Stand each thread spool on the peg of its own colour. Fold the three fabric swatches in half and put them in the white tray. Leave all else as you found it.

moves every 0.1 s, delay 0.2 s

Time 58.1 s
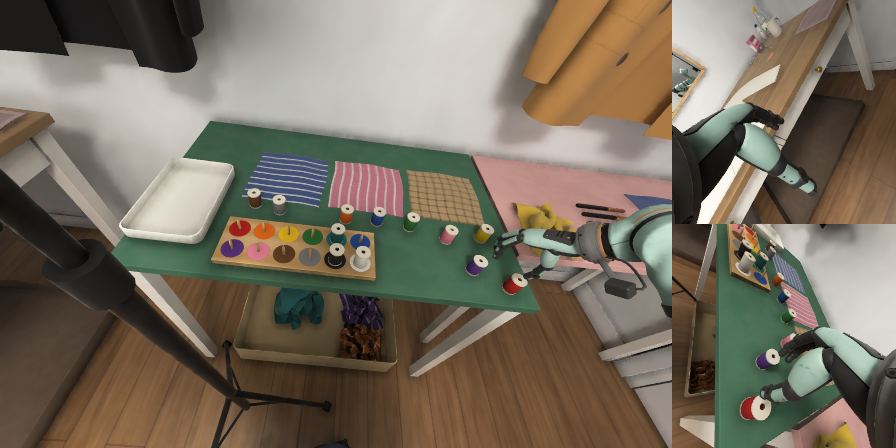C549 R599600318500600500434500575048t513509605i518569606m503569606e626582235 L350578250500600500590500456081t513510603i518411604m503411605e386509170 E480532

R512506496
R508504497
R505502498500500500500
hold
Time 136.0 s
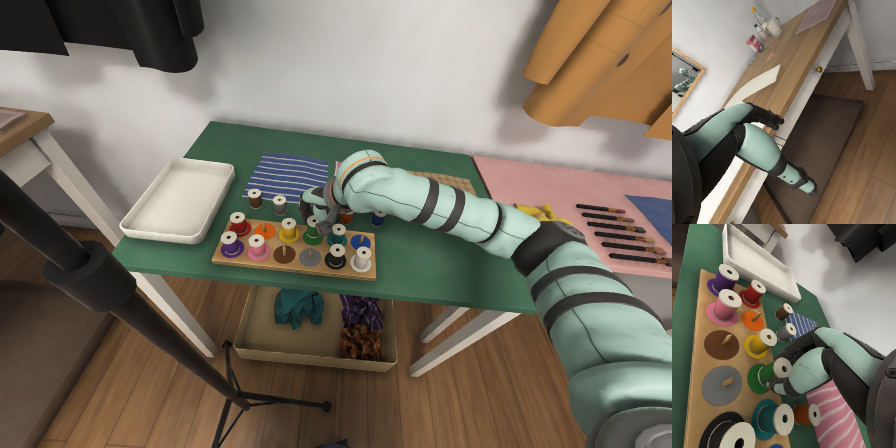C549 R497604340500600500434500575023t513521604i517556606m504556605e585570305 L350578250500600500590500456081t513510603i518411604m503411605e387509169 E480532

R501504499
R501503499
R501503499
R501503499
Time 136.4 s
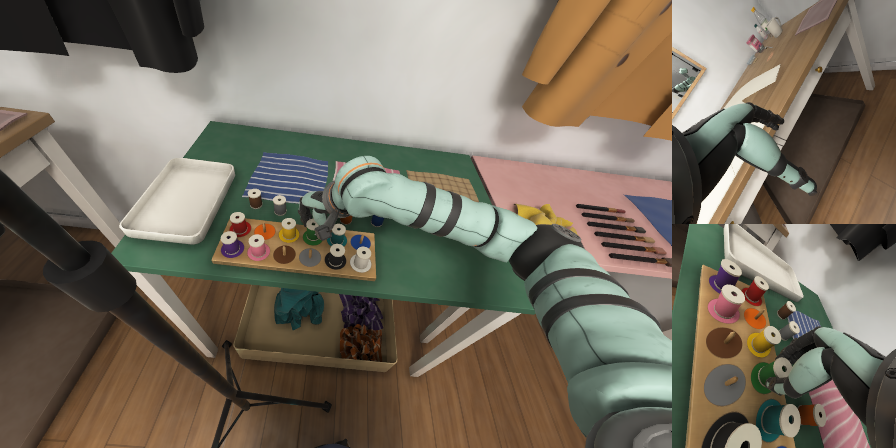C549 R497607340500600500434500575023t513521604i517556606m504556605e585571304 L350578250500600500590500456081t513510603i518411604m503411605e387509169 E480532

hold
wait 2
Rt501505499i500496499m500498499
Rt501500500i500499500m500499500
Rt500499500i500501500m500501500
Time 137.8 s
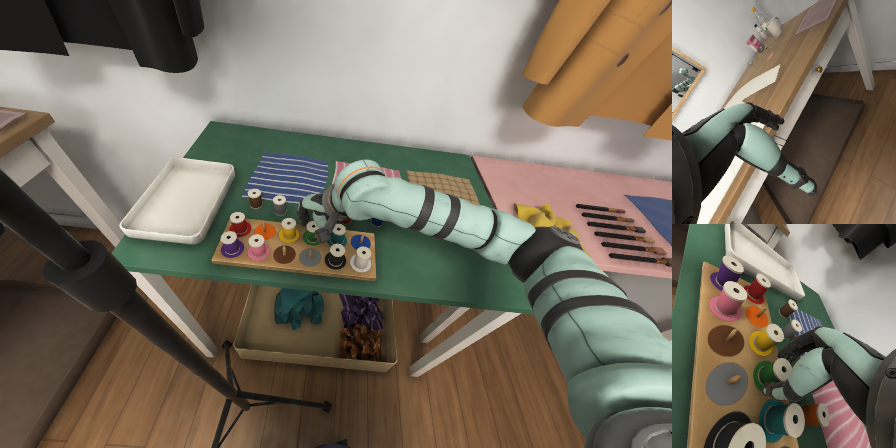C549 R497608340500600500434500575043t512511605i518567606m503566605e585572304 L350578250500600500590500456081t513510603i518411604m503411605e387509169 E480532

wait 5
R501497500
R501495500
R501493499
R501490499
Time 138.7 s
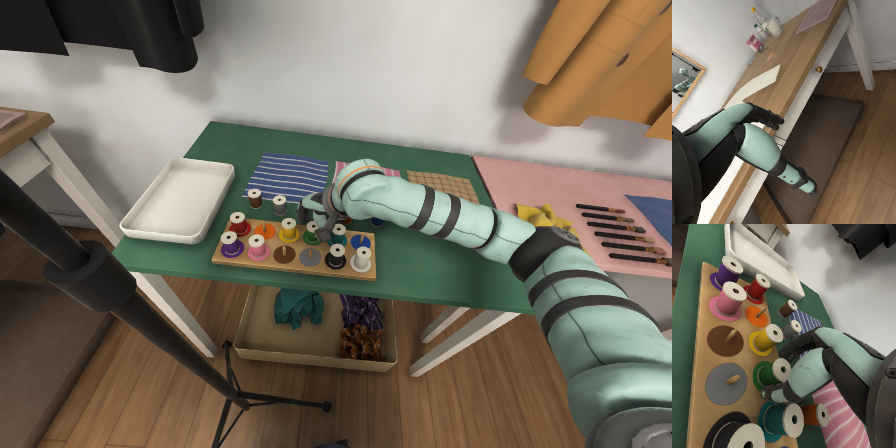C549 R497607340500600500434500575048t512509604i518570606m503569605e585572304 L350578250500600500590500456081t513510603i518411604m503411605e387509169 E480532

R501488499
R501487499
R500487499
R500488499
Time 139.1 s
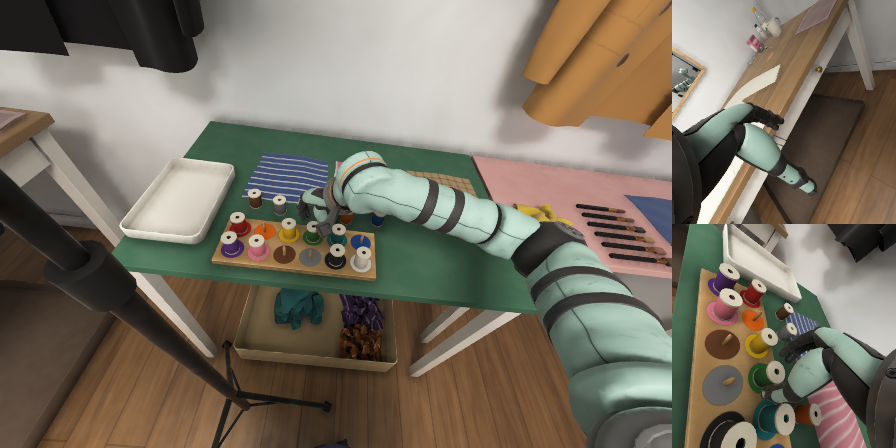C549 R498603340500600500434500575048t512509604i518570606m503569605e585570305 L350578250500600500590500456081t513510603i518411604m503411605e387509169 E480532

R501491500
hold
hold
hold
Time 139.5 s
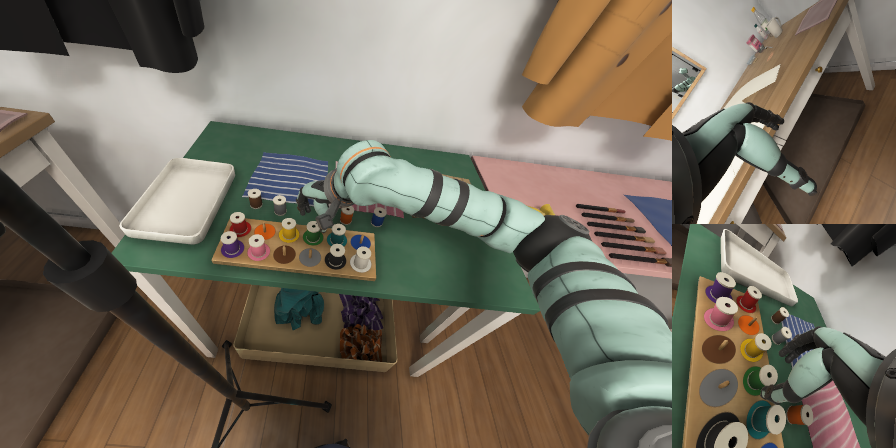C549 R497600340500600500434500575048t512509604i518570606m503569605e585567306 L350578250500600500590500456081t513510603i518411604m503411605e387509169 E480532

R503497500
R505496501
R509496503
R513495505
R518495507
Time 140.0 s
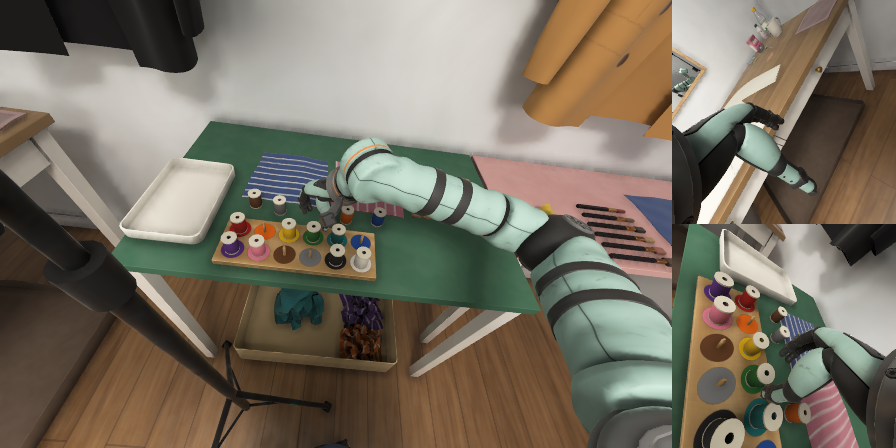C549 R499599341500600500434500575048t512509604i518570606m503569605e586567306 L350578250500600500590500456081t513510603i518411604m503411605e387509169 E480532

R522495509e514498493
R527496511e517498491
R532497513
R536498515
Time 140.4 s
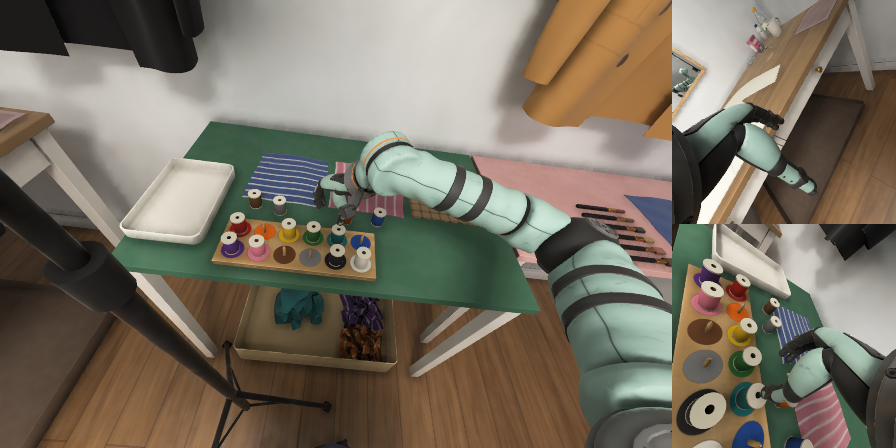C549 R507597345500600500434500575048t512509604i518570606m503569605e591565303 L350578250500600500590500456081t513510603i518411604m503411605e387509170 E480532

R537498516
R536500515
R533502514
R527505512
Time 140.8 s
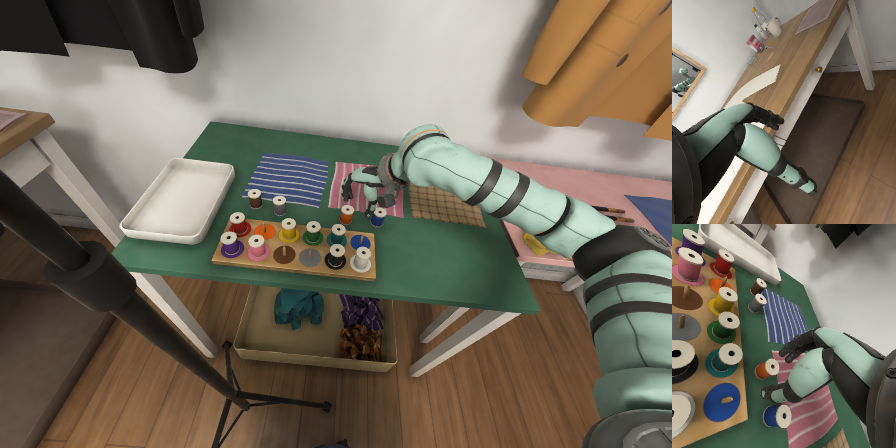C549 R524597352500600500434500575048t512509604i518570606m503569605e603561297 L350578250500600500590500456081t513510603i518411604m503411605e386509170 E480532

R522508509
R516509506
R511509504
R507506502
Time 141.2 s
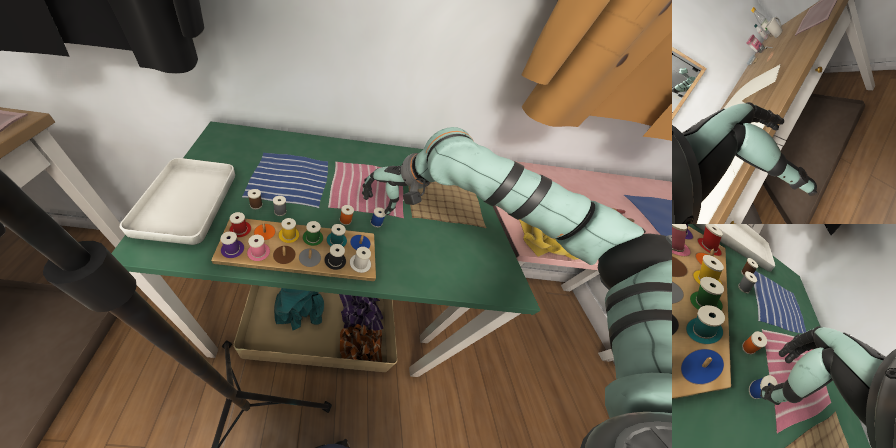C549 R534601357500600500434500575048t512509604i518570606m503569605e607561293 L350578250500600500590500456081t513510603i518411604m503411605e386509170 E480532

R504504500
R502501500
hold
hold
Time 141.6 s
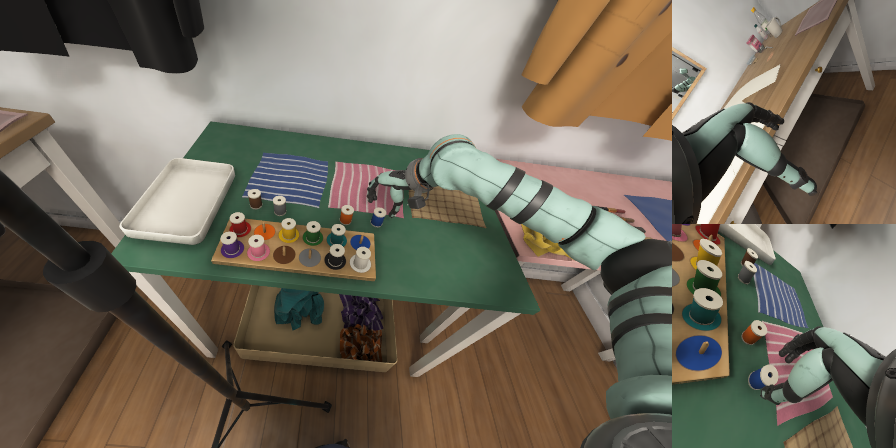C549 R536604358500600500434500575048t512509604i518570606m503569605e608562292 L350578250500600500590500456081t513510603i518411604m503411605e386509170 E480532

hold
hold
R500499499
hold
R500498499
R500498499
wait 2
R501502499
R501506500
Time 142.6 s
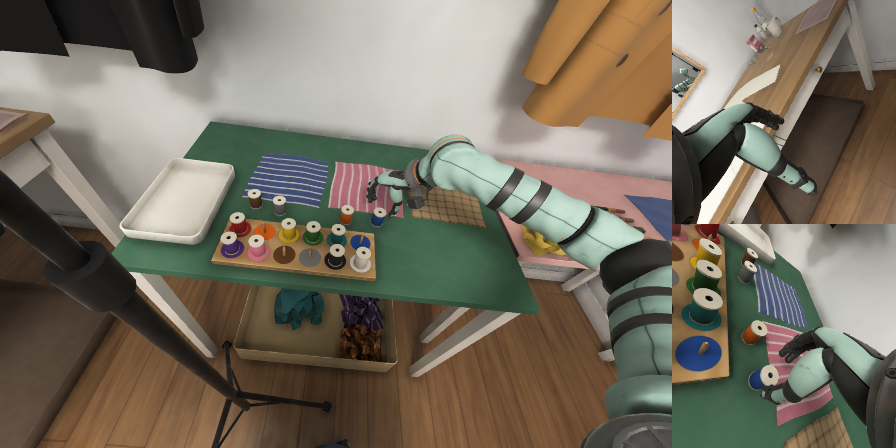C549 R536604358500600500434500575048t512509604i518570606m503569605e607562292 L350578250500600500590500456081t513510603i518411604m503411605e386509170 E480532

R500508500
R500509499
R501509499
R501508499
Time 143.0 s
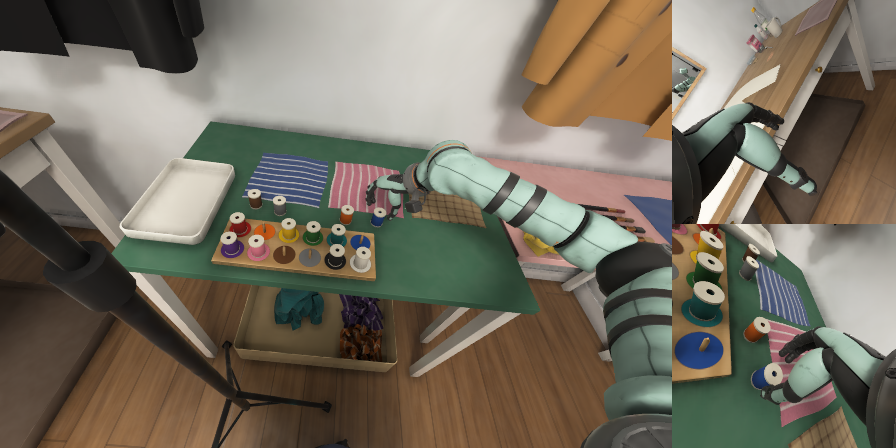C549 R536608358500600500434500575048t512509604i518570606m503569605e607564292 L350578250500600500590500456081t513510603i518411604m503411605e386509170 E480532

R500507499
R500505499
R501502499
hold
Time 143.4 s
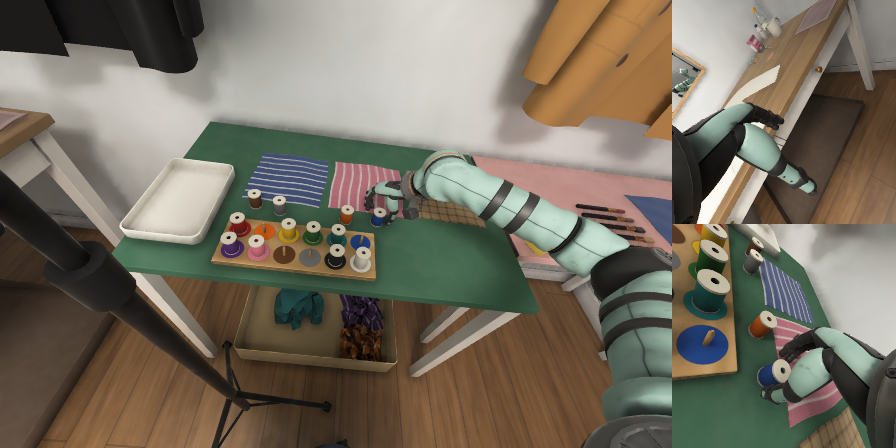C549 R536611358500600500434500575048t512509604i518570606m503569605e607566292 L350578250500600500590500456081t513510603i518411604m503411605e386509170 E480532

hold
Rt500504500i500498500m500497500
Rt500506500i500496500m500495500
Rm500495500
Rt500505500i500495500m500495500
Rt500504500i500494500m500495500
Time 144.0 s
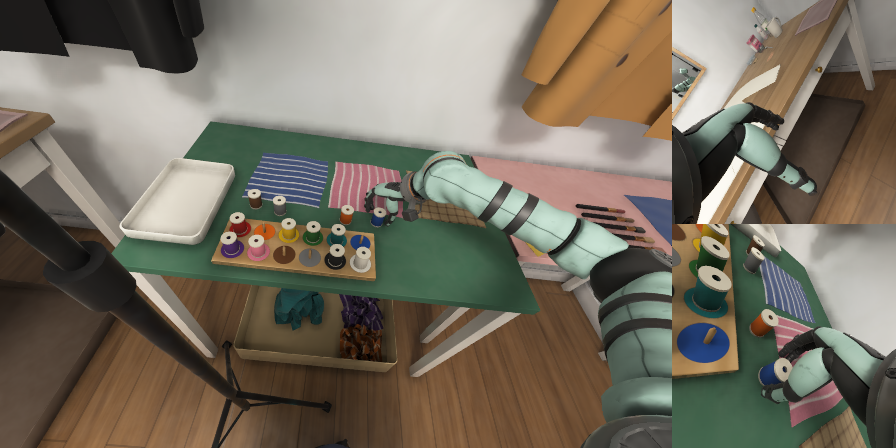C549 R536612358500600500434500575042t512513605i518567606m503566605e607566292 L350578250500600500590500456081t513510603i518411604m503411605e386509170 E480532

Rt500504500i500494500m500495500
Rt500504500i500493500m500495500
Rt500504500i500493500m500495500
Rt500504500i500493500m500495500
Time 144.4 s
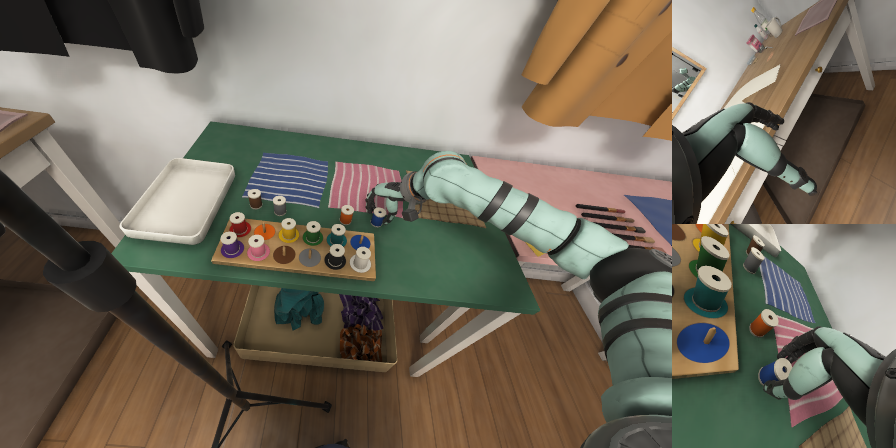C549 R536612358500600500434500575031t513517605i517561606m503560605e607566292 L350578250500600500590500456081t513510603i518411604m503411605e386509170 E480532

Rt500504500i500493500m500495500
Rt500501500i500497500m500499500
Rt501505499i500496498m500499499
Rt501510498i500494498m500498499
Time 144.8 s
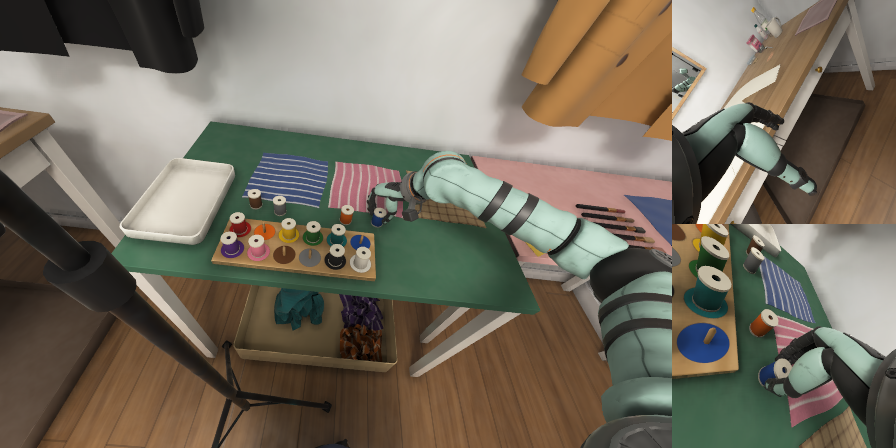C549 R536612358500600500434500575024t513519605i518555606m503556606e607566292 L350578250500600500590500456081t513510603i518411604m503411605e386509170 E480532

R500499500t501513497i500493498m500497499
Ri500493498m500497499
Rt501513497i499491497m500495498
Rt501512497
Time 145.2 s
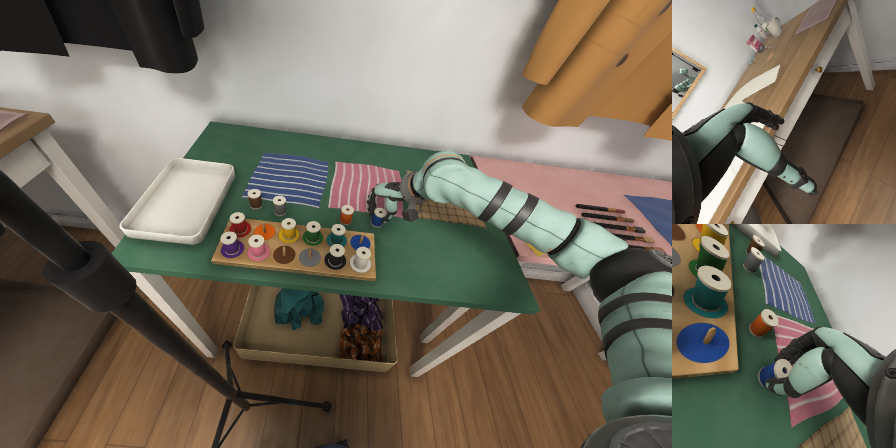C549 R536612358500600500434500575022t513520605i518554606m503556605e607566292 L350578250500600500590500456081t513510603i518411604m503411605e386509170 E480532

hold
hold
R501497499
R501494499
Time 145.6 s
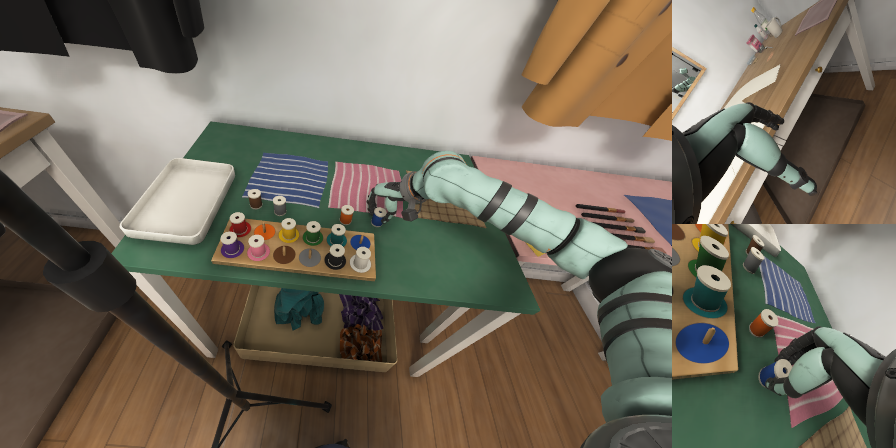C549 R536612358500600500434500575022t512520604i517554605m503555605e607566292 L350578250500600500590500456081t513510603i518411604m503411605e386509170 E480532

R500491499
R500488499
R500483499
R500480499
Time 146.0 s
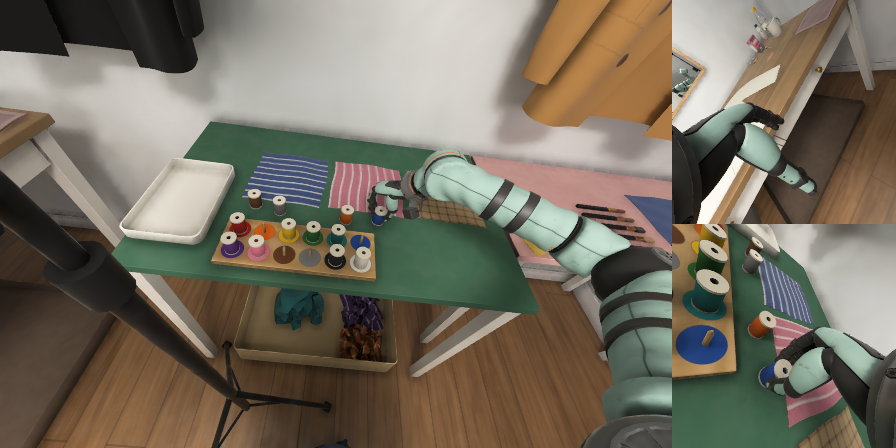C549 R536609358500600500434500575022t512520604i517554605m503555605e607564292 L350578250500600500590500456081t513510603i518411604m503411605e386509170 E480532

R501477499
R500474498
R495475491
R490479483
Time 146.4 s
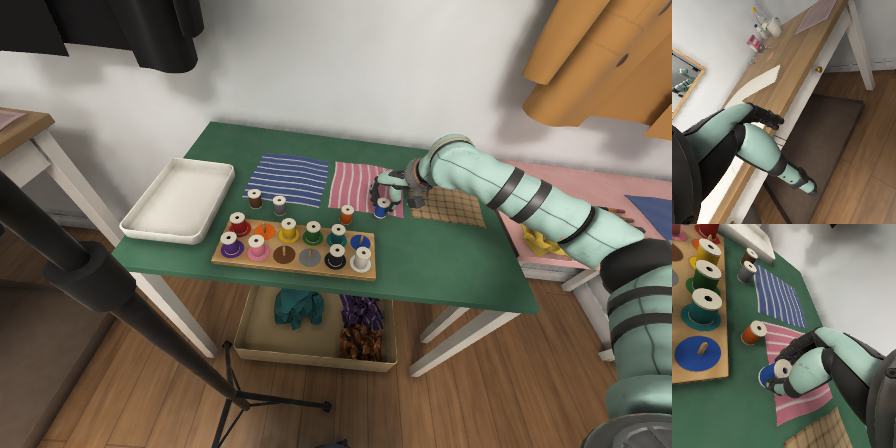C549 R536600358500600500434500575022t512520604i517554605m503555605e608559293 L350578250500600500590500456081t513510603i518411604m503411605e386509170 E480532

R486488476
R484495473
R485499474
R486500477
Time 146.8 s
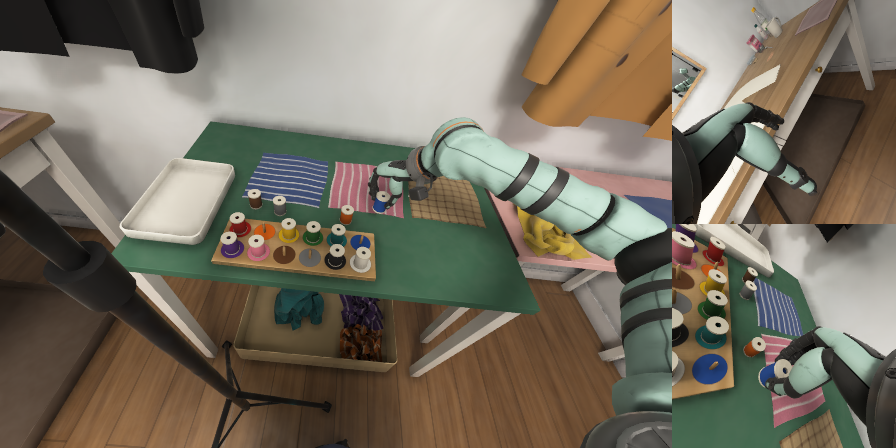C549 R531594350500600500434500575022t512520604i517554605m503555605e609556293 L350578250500600500590500456081t513510603i518411604m503411605e386509170 E480532

R488501480
R490503484
R494506489
R498507494
